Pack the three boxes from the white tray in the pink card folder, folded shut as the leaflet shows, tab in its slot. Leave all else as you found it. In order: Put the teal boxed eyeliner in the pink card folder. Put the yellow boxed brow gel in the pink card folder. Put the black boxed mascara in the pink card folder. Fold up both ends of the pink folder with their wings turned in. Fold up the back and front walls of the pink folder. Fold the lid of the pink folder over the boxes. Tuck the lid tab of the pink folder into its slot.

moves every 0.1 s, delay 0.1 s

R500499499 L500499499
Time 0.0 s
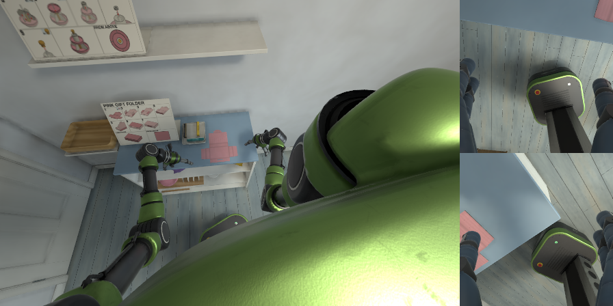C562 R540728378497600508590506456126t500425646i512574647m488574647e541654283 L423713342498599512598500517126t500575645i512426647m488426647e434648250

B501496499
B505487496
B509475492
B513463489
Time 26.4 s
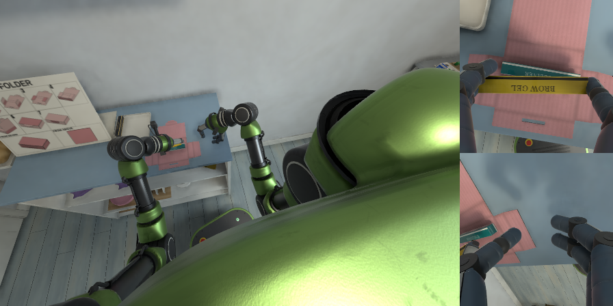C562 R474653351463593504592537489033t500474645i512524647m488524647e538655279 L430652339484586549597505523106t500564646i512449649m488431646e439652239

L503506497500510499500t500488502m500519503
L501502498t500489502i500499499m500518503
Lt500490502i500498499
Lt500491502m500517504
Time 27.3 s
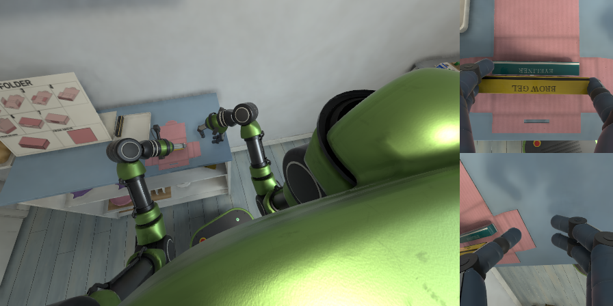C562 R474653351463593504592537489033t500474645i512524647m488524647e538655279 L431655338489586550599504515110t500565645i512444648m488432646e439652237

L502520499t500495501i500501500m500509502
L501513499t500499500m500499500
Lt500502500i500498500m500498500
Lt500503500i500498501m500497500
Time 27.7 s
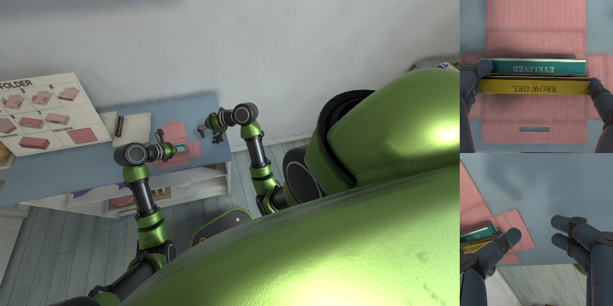C562 R474653351463593504592537489033t500474645i512524647m488524647e537655279 L431661339488585551599505515111t500566645i512443648m488432646e440653234

Lt500504500i500497501m500497500
Lt500507500i500488500m500495500
Lt500507500i500487500m500497501
Li500484498
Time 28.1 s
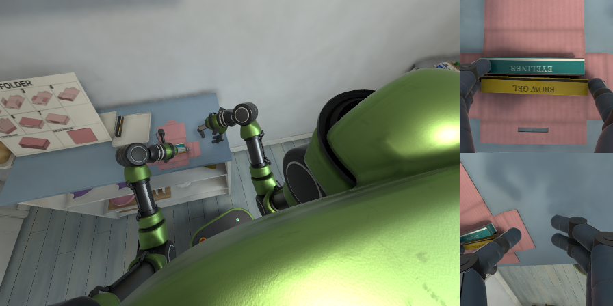C562 R474653351463593504592537489033t500474645i512524647m488524647e537655279 L431661339486585551599507515125t500572645i512435648m488426646e440653234

Li500489498
Li500493498
L498492500
L494480502i500504501
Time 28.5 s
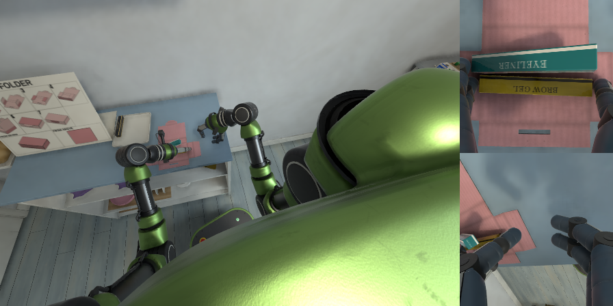C562 R474653351463593504592537489033t500474645i512524647m488524647e538654279 L431663339488586550599505515126t500576645i512420645m488425647e441653233

L488471506500496501500i500505501
L481469510501489502500i500505501
L475472513501482502500
L470476516502478503500
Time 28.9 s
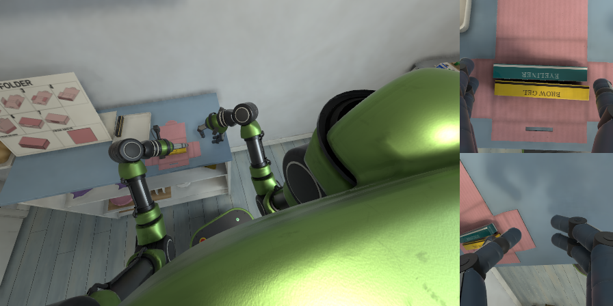C562 R474653351463593504592537489033t500474645i512524647m488524647e538655279 L428656340486586550598505519126t500576645i512425646m488426647e439652238

L466479518503476503500
L462482520503476504500
L458485522503476504500
L455487524502476504500
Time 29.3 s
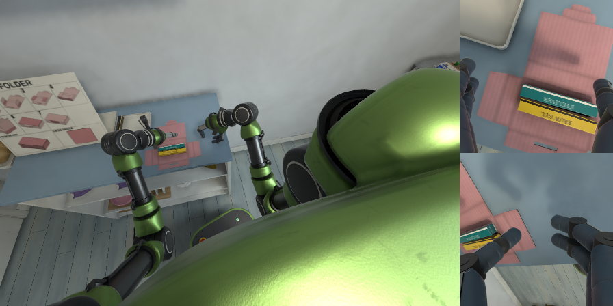C562 R474653351463593504592537489033t500474645i512524647m488524647e538655279 L415648347469584545588508546126t500576645i512426646m488426647e436650247

L453489525503475504500
L452491526503475504500
L452493527503475504500
L451495527503476504500
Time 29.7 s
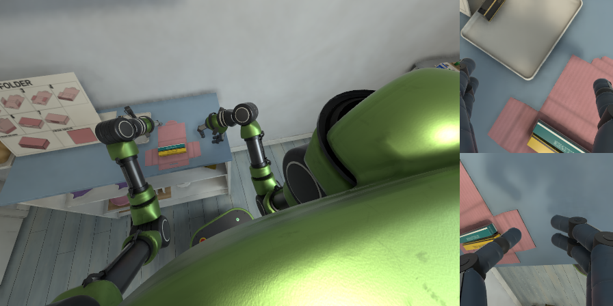C562 R474653351463593504592537489033t500474645i512524647m488524647e538655279 L400645355454581536572509569126t500576645i512426646m488426647e433646255

L452497527503476504500
L453499526503476504500
L454501525503476504500
L457503523503476504500
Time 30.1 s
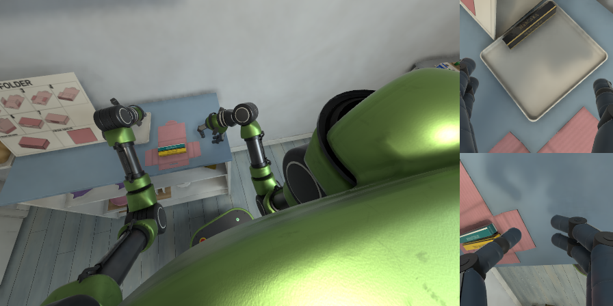C562 R474653351463593504592537489033t500474645i512524647m488524647e538654279 L385644362444579526553510584126t500576645i512426646m488426647e430642262

L460505522503476504500
L463506520502475504500
L468507518502475504500
L473509515503476504500
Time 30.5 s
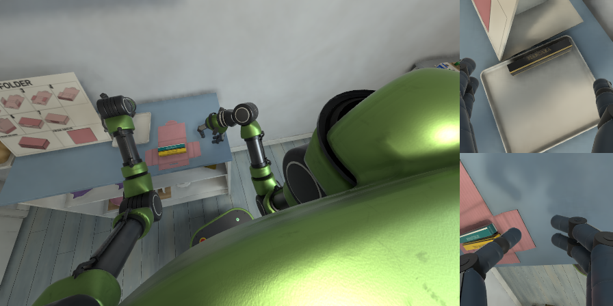C562 R474653350463593504592537489033t500474645i512524647m488524647e538654279 L371646369436576511528509596126t500576645i512426646m488426647e427636271

L480510512503476505500
L486512509503476505500
L492510506502480504500
hold
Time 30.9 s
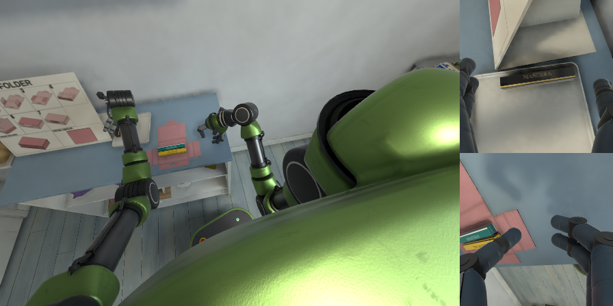C562 R474653350463593504592537489033t500474645i512524647m488524647e538654279 L363649373432573494499508600126t500576645i512426646m488426647e426629279

hold
hold
hold
hold
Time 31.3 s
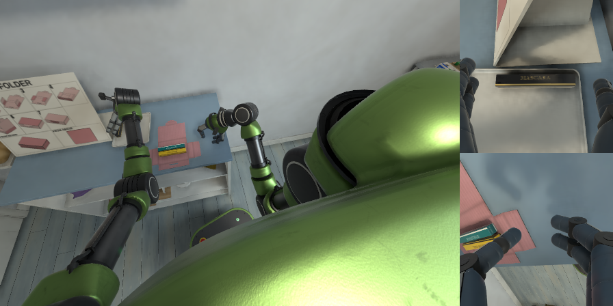C562 R474653350463593504592537489033t500474645i512524647m488524647e538654278 L362650374431572488489506599126t500576645i512426646m488426647e426626282

L496511497
L492521495501499500500
L489528494
L490527495
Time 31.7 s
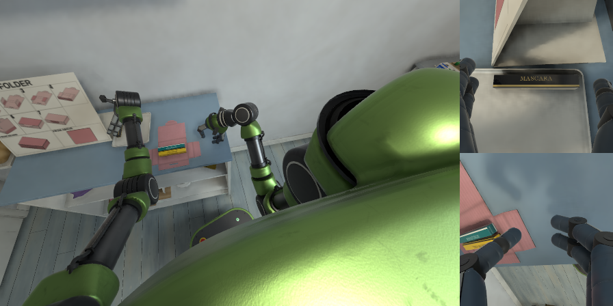C562 R474653350463593504592537489033t500474645i512524647m488524647e538654278 L361654374431572487488506599126t500576645i512426646m488426647e426627281

L493521496500500500500
L497514496
hold
Lt500499501
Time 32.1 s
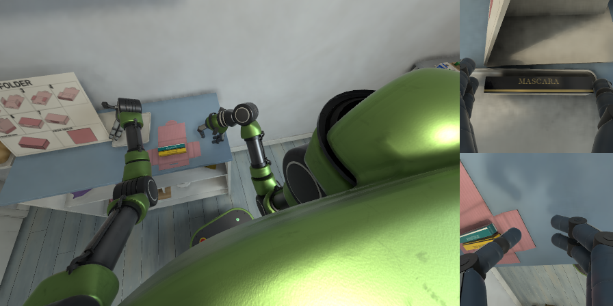C562 R474653350463593504592537489033t500474645i512524647m488524647e538655279 L359661373431572487488506599126t500576645i512426646m488426647e425628280

hold
L500502498t500494501i500505500m500505500
Lt500486500i500512500m500512500
Lt500495502i500503501m500502501
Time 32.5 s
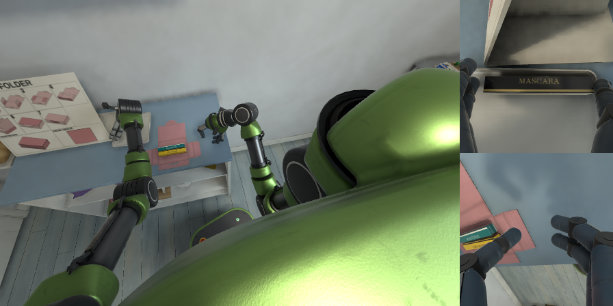C562 R474653350463593504592537489033t500474645i512524647m488524647e538655279 L359661373431572488488505599124t500573645i512432647m488432647e425628279

Lt500489503i500506502m500506502
Lt500484504i500509503m500512503
Lt500481503i500513502m500514502
L500501498t500484503
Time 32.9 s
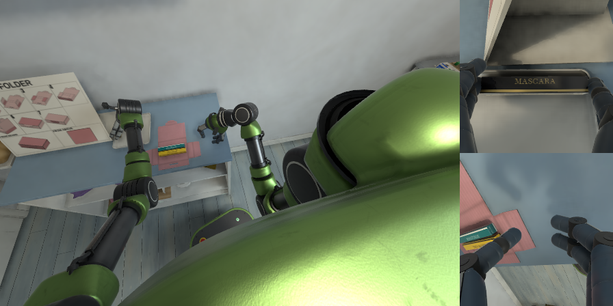C562 R474653350463593504592537489033t500474645i512524647m488524647e538655279 L359661373431572488488505599112t500566647i512441649m488431647e425628279

L503492497i500505500m500516503
L508482495t500487502i500503500m500519503
L517473491499505500500m500520503
L526467487499511500500i500502500
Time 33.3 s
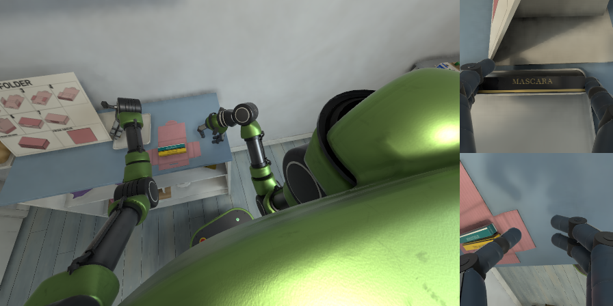C562 R474653350463593504592537489033t500474645i512524647m488524647e538654278 L360658372431572488488506599108t500563647i512446649m488430646e426629279

L533470482500517500500
L537474478500521500500
L540479475500524500500m500521504
L543482473499525500500
